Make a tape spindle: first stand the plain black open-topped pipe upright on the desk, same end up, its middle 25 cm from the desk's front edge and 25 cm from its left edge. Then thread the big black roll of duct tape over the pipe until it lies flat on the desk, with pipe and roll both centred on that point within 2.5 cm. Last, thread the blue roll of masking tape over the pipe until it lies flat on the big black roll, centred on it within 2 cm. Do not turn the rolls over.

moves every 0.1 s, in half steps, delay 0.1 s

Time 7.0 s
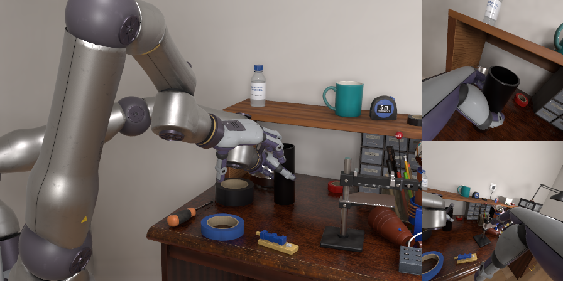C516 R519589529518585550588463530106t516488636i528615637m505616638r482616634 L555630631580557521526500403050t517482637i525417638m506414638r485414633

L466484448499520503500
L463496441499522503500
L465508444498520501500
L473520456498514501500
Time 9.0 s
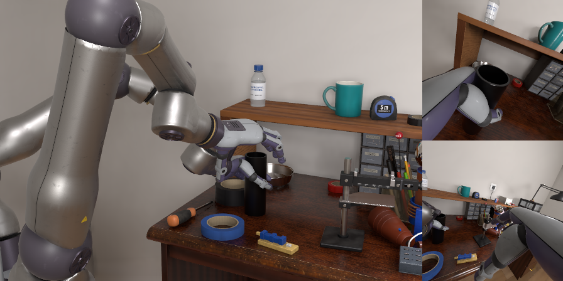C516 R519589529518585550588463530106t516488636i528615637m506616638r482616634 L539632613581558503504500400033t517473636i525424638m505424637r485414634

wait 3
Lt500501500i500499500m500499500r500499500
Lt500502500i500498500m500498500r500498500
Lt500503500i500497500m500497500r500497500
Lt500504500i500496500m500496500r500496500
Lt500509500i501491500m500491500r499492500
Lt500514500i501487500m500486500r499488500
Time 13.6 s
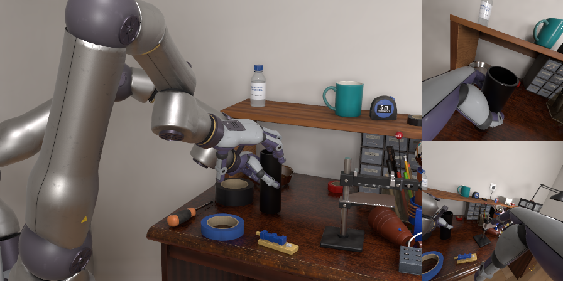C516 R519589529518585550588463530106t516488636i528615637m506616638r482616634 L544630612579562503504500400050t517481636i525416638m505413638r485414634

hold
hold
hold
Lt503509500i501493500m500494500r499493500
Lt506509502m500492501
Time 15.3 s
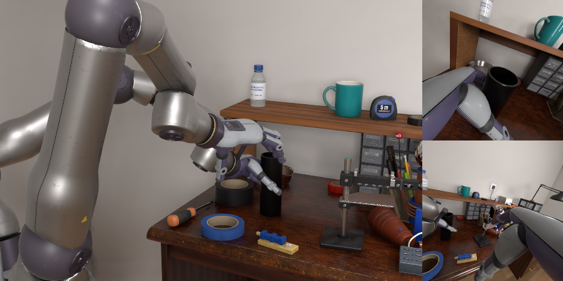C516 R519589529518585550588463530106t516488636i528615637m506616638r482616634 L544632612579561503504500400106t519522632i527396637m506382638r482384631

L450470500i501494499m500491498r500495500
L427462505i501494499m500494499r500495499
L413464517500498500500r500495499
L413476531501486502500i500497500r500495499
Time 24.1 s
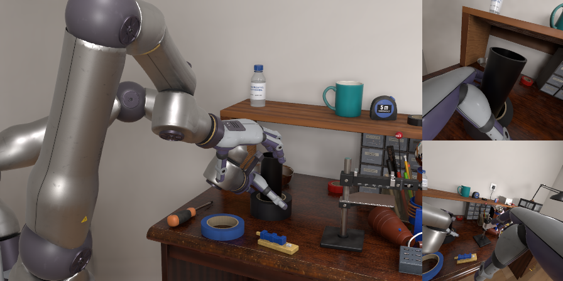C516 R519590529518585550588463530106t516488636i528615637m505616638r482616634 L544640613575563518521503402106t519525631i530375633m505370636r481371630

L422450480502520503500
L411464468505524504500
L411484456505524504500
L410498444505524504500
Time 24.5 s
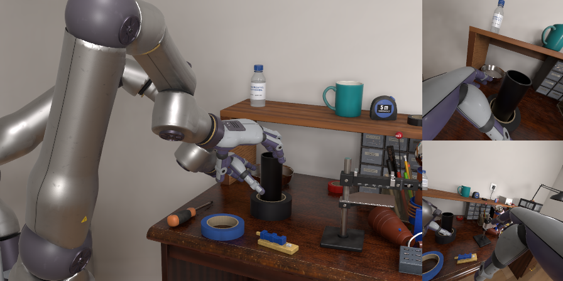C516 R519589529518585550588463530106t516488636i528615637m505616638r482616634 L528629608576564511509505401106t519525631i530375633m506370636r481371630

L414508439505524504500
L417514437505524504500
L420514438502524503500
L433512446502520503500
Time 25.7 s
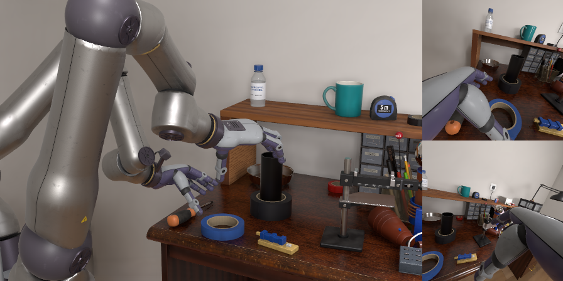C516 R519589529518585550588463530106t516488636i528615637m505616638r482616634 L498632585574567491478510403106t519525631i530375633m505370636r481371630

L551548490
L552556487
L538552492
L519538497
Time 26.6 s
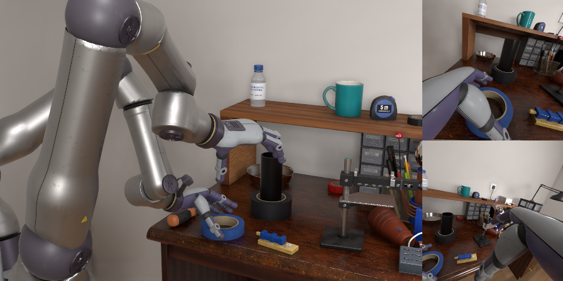C516 R519589529518585550588463530106t516488636i528615637m505616638r482616634 L510647582573567491478510403106t519525631i530375633m506370636r481371630

Lt500480506m500517504r501514505
Lt498475506m500517504r502516505
Lt497478504m500517502r502516504
Lt496486502m500517501r502516503
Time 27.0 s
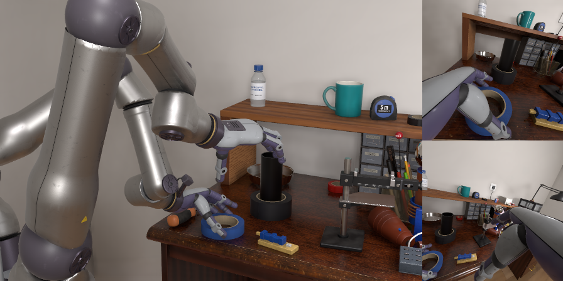C516 R519589529518585550588463530106t516488636i528615637m505616638r482616634 L510647582573567491478510403106t518506636i530375633m505385640r482385634

Lt495491502r502516503
Lt496490502m500517501r502516502
L500502500500500500500t496487502m500517500r502516502
Lt494485502m500517500r502516502
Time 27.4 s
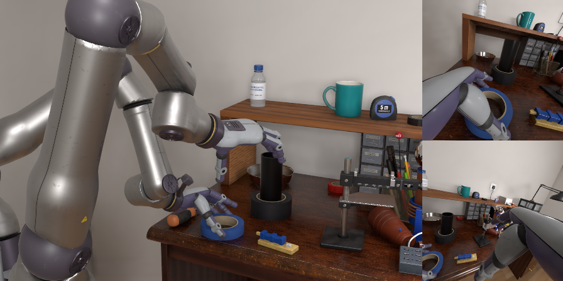C516 R519589529518585550588463530106t516488636i528615637m505616638r482616634 L510647582574567491478511403106t517511636i530375633m506391640r483391636

L499502498t492484503r501516501
L499502498t490482503m500516500
hold
L500500500
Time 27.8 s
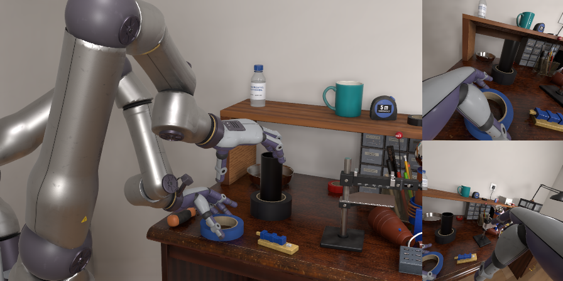C516 R519589529518585550588463530106t516488636i528615637m506616638r482616634 L510646582574567491478511403106t515515635i530375633m506394641r483394636

L500480500
L501454502
L506426506
L512410511500496500500
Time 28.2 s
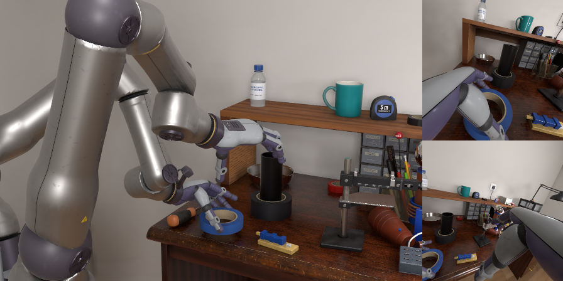C516 R519589529518585550588463530106t516488636i528615637m506616638r482616634 L511640582573567491478511403106t510516634i530375633m505395641r483394636

L520400516500490500500
L525400519500484500500
L530406523498482501500
L536404529498480501500
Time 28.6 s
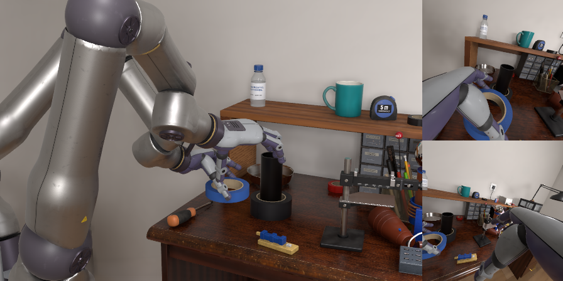C516 R519589529518585550588463530106t516488636i528615637m506616638r482616634 L515619586574567498488511401106t510516634i530375633m506395641r483394636

L542414534500480500500
L548422540499480498500
L559442552497480499500
L570464562500482500500
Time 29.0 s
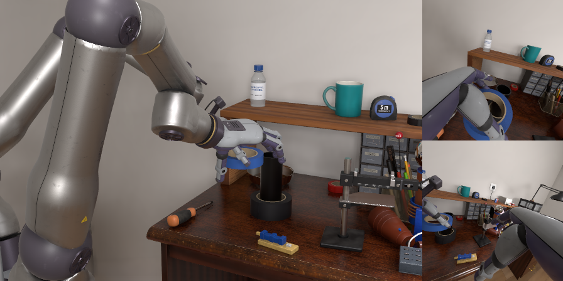C516 R519589529518585550588463530106t516488636i528615637m505616638r482616634 L525601595574567509503510401106t510516634i530375633m506395641r483394636

L575488566500482500500
L570502562499482498500
L559508552499484498500
L544508538502488499500
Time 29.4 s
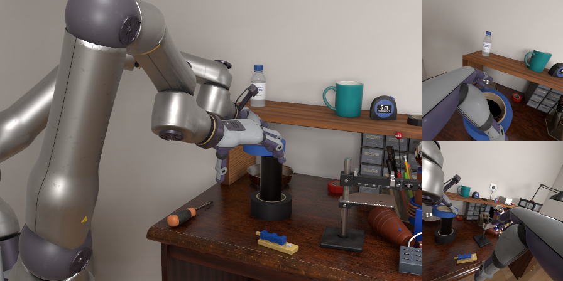C516 R519589529518585550588463530106t516488636i528615637m505616638r482616634 L540598609571568518517508402106t510516634i530375633m506395641r483394636

L526504521502494499500
hold
hold
L500500500
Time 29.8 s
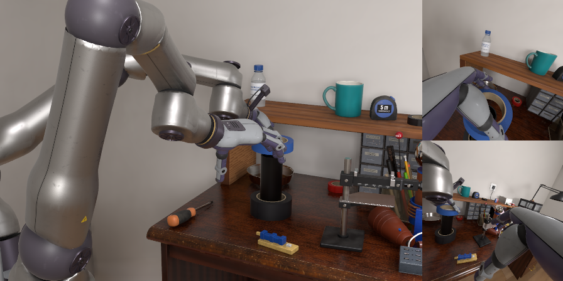C516 R519589529518585550588463530106t516488636i528615637m506616638r482616634 L545599613571567521521509403106t510516634i530375633m506395641r483394636

L498502501
L499514506
L498528508
L500544507
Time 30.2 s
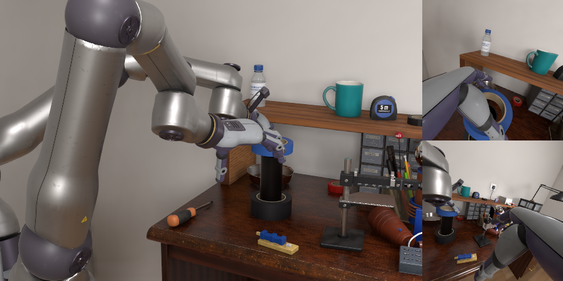C516 R519589529518585550588463530106t516488636i528615637m506616638r482616634 L545601614571567521521509403106t510516634i530375633m505395641r483394636

L499558503
L500568500
L500568500500498500500
L498568501
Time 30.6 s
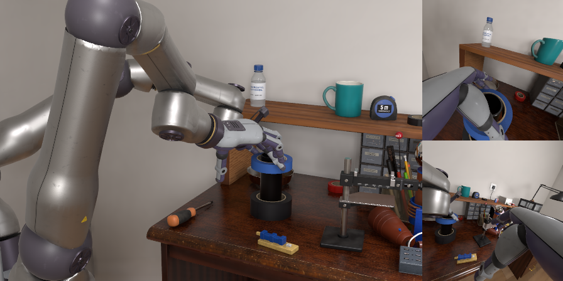C516 R519589529518585550588463530106t516488636i528615637m505616638r482616634 L545614614571567521521509403106t510516634i530375633m505395641r483394636

L498568501
L500564500
L501558497
L499544498
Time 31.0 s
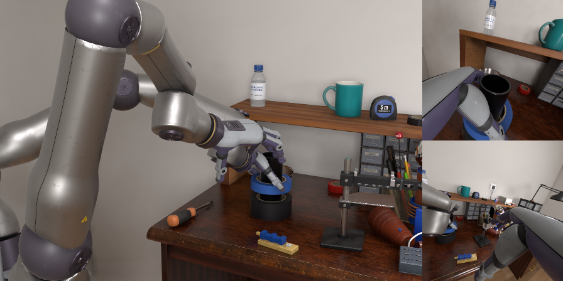C516 R519589529518585550588463530106t516488636i528615637m506616638r482616634 L545629614571567522521509403106t510516634i530375633m505395641r483394636

L498530501
L498516501
L500506500
hold
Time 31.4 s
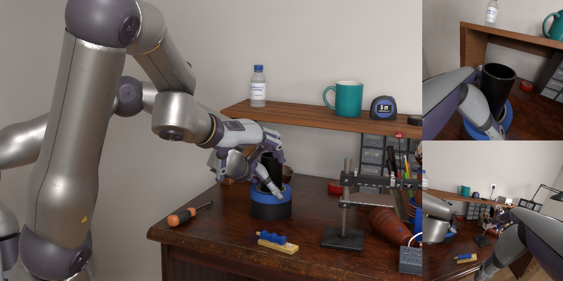C516 R519589529518585550588463530106t516488636i528615637m505616638r482616634 L545634614571567522522508403106t510516634i530375633m506395641r483394636

hold
Lt506508497m500491500r499494500
Lt512515494m500483497r499485496
Lt516520490r498484496
Lt508513493m500483496r498484495
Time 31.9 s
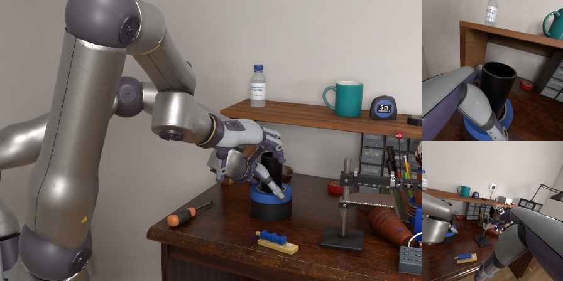C516 R519589529518585550588463530106t516488636i528615637m506616638r482616634 L545635614571567521522508403106t519525631i530375633m505383640r482384634

Lt498502499m500489497r499489496
Lt494494504
Lt495492504
Lt498496502
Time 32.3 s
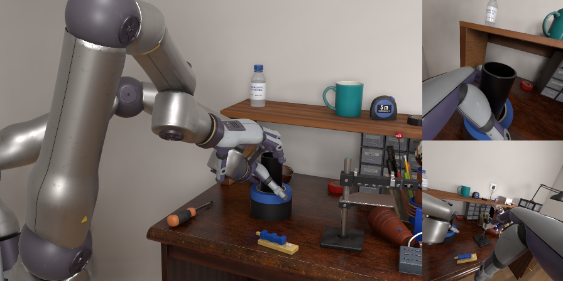C516 R519589529518585550588463530106t516488636i528615637m505616638r482616634 L545635614571567522522509403106t520528630i530375633m505370636r481371630

Lt499499500
Lt500499501
hold
hold
L492478498
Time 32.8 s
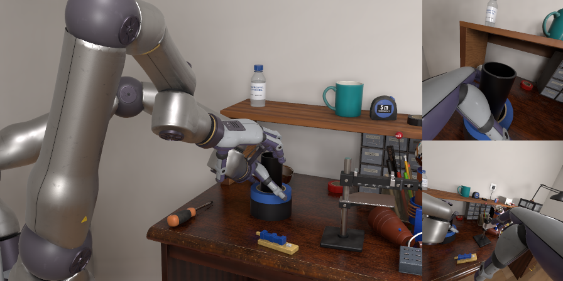C516 R519589529518585550588463530106t516488636i528615637m506616638r482616634 L545634614571567522522509403106t519524631i530375633m506370636r481371629

L479456494
L465440487
L454438485
L445434482
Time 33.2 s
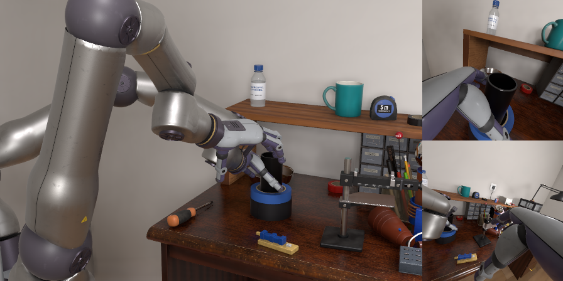C516 R519590529518585550588463530106t516488636i528615637m505616638r482616634 L540627613571567522522509403106t519525631i530375633m506370636r481371629

L440440482
L437442482
L437444482
L446450483
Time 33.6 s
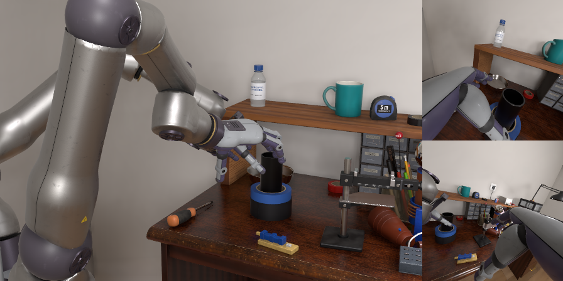C516 R519589529518585550588463530106t516488636i528615637m506616638r482616634 L528613609571567522522509403106t519525631i530375633m506370636r481371629

L458462487
L478480493
hold
L500500500
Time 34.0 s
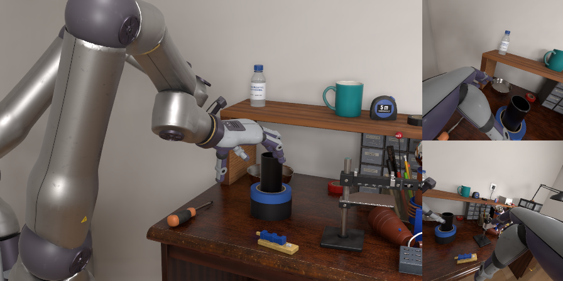C516 R519589529518585550588463530106t516488636i528615637m506616638r482616634 L518604606571567522522509403106t519525631i530375633m506370636r481371629

hold
hold
hold
hold
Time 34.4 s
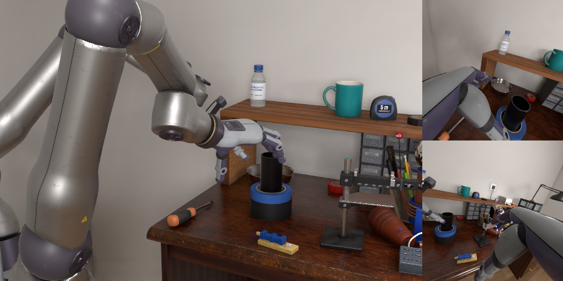C516 R519589529518585550588463530106t516488636i528615637m505616638r482616634 L518605606571567522522509403106t519525631i530375633m505370636r481371629

hold
hold
hold
hold
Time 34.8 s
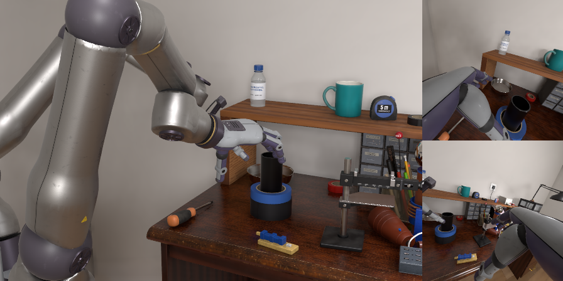C516 R519589529518585550588463530106t516488636i528615637m505616638r482616634 L518605606571567522522509403106t519525631i530375633m506370636r481371629

done
